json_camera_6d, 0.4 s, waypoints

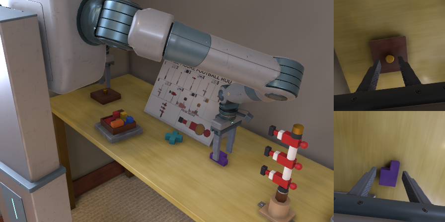R 219 166 1332, -3 88 48, -74 30 -60, 71. L -326 -144 1772, -3 88 47, 69 36 -63, 48. Base. Camera 813, 3 -88 -48
{"right": {"position": [0.219, 0.166, 1.332], "rotation": [0.670, 0.373, -0.642, -0.741, 0.298, -0.601], "gripper": 0.071}, "left": {"position": [-0.326, -0.144, 1.772], "rotation": [0.725, -0.307, 0.616, 0.688, 0.361, -0.630], "gripper": 0.048}, "base": [0.000, 0.000, 0.000]}

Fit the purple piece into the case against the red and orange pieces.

{"right": {"position": [0.218, 0.179, 1.339], "rotation": [0.670, 0.374, -0.641, -0.742, 0.301, -0.600], "gripper": 0.071}, "left": {"position": [-0.326, -0.144, 1.772], "rotation": [0.726, -0.307, 0.616, 0.688, 0.361, -0.630], "gripper": 0.048}, "base": [0.000, 0.000, 0.000]}
